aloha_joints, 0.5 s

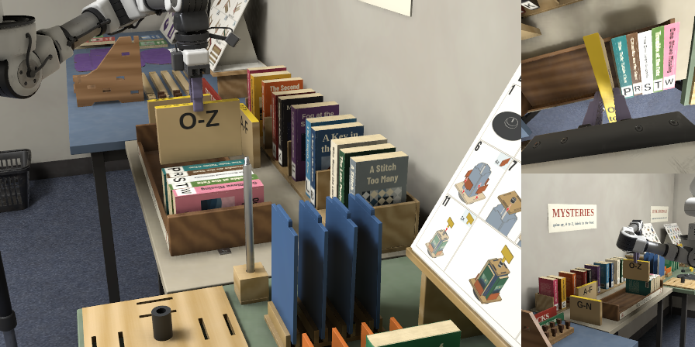R joints -47 102 73 122 71 96 -77, 612 -112 231, 1 -3 -100, -2 -100 3, 20. Torso joints 620. Base. Camera 355 -1510 630, 25 89 -37, 96 -28 -2
[-0.826, 1.785, 1.277, 2.128, 1.232, 1.672, -1.338, 0.18, 0.620, 0.000, 0.000, 0.000]

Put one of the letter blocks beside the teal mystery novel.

[-0.833, 1.719, 1.405, 2.189, 1.354, 1.591, -1.346, 0.09, 0.620, 0.000, 0.000, 0.000]
